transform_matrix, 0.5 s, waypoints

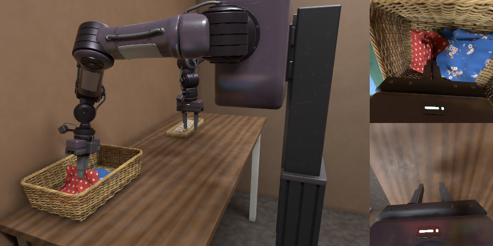R 349 -274 132, 0 0 -100, 100 -1 0, 39. L 566 175 76, 0 26 -97, 0 -97 -26, 3. Base. Camera -78 786 489, 38 -88 -29, -92 -39 -3
right matrix: 0.009 1.000 0.000 0.349 1.000 -0.009 0.002 -0.274 0.002 0.000 -1.000 0.132; gripper: 0.039
left matrix: 1.000 -0.003 0.001 0.566 -0.003 -0.966 0.258 0.175 0.000 -0.258 -0.966 0.076; gripper: 0.003
base: 0.000 0.000 0.000

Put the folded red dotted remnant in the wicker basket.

left matrix: 1.000 -0.002 0.001 0.567 -0.002 -0.961 0.276 0.166 0.000 -0.276 -0.961 0.068
